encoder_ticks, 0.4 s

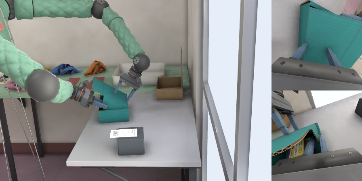R joints 65 36 -113 123 -13 -85 114, 633 -54 92, 88 6 -46, 2 -99 -10, 20. L joints 87 23 -117 84 120 -78 -35, 713 51 103, -55 -3 -83, -83 -6 55, 68. Torso joints 803. Base. Camera 861 -1735 736, -4 95 -32, 100 2 -5
2783,2462,765,3452,1904,1077,3341,20,3032,2312,714,3003,3413,1157,1649,68,803,0,0,2048

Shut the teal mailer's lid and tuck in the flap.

2787,2474,769,3497,1932,1054,3327,20,3028,2311,712,3001,3414,1157,1647,70,800,0,0,2048
